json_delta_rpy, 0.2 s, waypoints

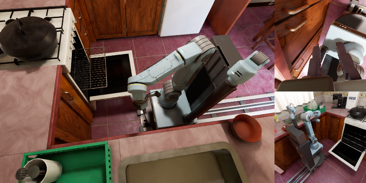R 302 185 887, -17 33 -93, 43 -82 -37, 28. Camera 394 437 1626, -9 -45 -89, -99 15 2

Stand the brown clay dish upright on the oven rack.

{"arm": {"position": {"x": -64.1, "y": 37.9, "z": 72.8}, "rotation": {"roll": -1.7, "pitch": -0.5, "yaw": 16.5}}}
